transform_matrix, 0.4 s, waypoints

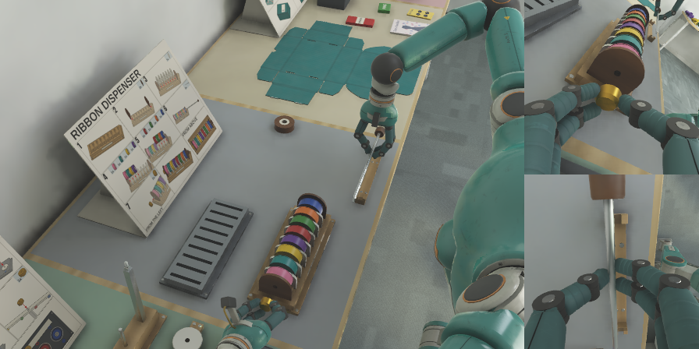R 375 -327 840, 0 4 -100, -100 0 0, 2, tips 0 -10 145, 12 10 146, -12 10 147. L 455 209 839, 0 -90 -44, -86 -23 46, 16, tips 0 15 144, 12 -20 147, -12 -18 147. Base. Camera 236 762 1750, 28 -68 -68, -93 -37 -1
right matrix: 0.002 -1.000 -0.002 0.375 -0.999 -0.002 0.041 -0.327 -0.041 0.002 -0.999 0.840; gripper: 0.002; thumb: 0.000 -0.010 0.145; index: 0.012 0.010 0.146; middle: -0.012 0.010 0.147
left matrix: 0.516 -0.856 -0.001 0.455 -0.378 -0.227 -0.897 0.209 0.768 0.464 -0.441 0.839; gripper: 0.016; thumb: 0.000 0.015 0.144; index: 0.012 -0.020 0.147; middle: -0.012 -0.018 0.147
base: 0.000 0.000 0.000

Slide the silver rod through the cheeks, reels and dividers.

right matrix: -0.007 -1.000 -0.003 0.461 -0.999 0.007 0.050 -0.307 -0.050 0.004 -0.999 0.844; gripper: 0.000; thumb: 0.000 0.003 0.139; index: 0.012 0.000 0.142; middle: -0.012 0.000 0.142
left gripper: 0.002; thumb: 0.000 0.000 0.138; index: 0.012 -0.004 0.141; middle: -0.012 -0.006 0.143
